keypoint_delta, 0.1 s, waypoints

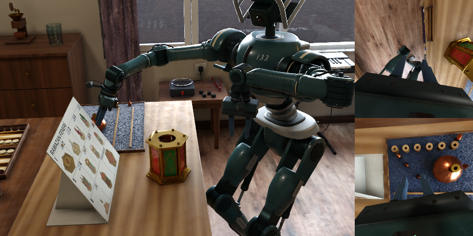R -353 781 1677, -40 91 -10, -24 0 97, 32. L 187 683 1331, 0 100 0, -94 0 33, 40. Base. Camera 880, -1 42 91, 100 3 0

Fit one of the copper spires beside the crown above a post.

R493534506496499502499498503 L500499499500501501500501501 B500501500
